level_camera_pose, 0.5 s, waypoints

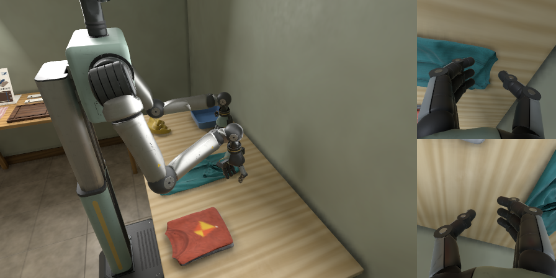R 125 758 797, 10 99 -3, -65 9 75, 40, tips 0 -30 145, 23 28 147, 0 28 147, -23 28 147. L 97 770 1126, 6 100 -5, 89 -4 45, 45, tips 0 32 145, 23 -30 147, 0 -30 147, -23 -30 147. Base. Camera 897, 0 57 82, 100 0 0
R531690449510599497435509575040t500500500i500500500m500500500r500500500 L524693531506600495589496545045t500500500i500500500m500500500r500500500 B500500500

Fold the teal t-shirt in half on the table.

R536692479505599509403503524042t500499500i500501500 L526698531504600495588499548045r500499500
